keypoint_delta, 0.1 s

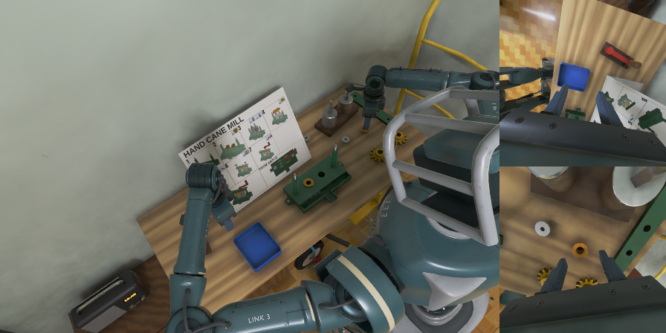R 312 988 852, 1 100 0, 31 -1 95, 60. L -183 797 387, 0 100 0, -60 0 80, 52. Base. Camera 1053, -11 82 56, 99 14 0

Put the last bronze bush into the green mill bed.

R499503500 L500500500500500500500500500
